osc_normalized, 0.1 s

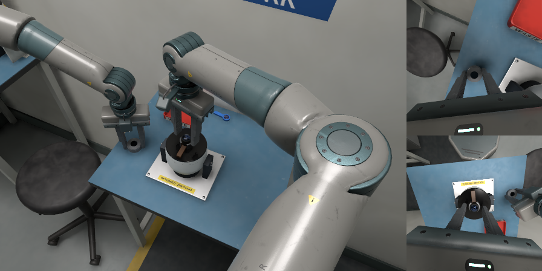R 587 80 169, 0 0 -100, 0 100 0, 48. L 540 263 15, 0 0 -100, 69 -72 0, 45. Base. Camera 240 -208 766, 50 34 -80, 60 -80 4

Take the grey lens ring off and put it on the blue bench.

[0.001, -0.001, -0.010, 0.000, 0.000, 0.000, 0.25, -0.002, 0.000, -0.002, 0.000, 0.000, 0.000, 0.44, 0.000, 0.000, 0.000]
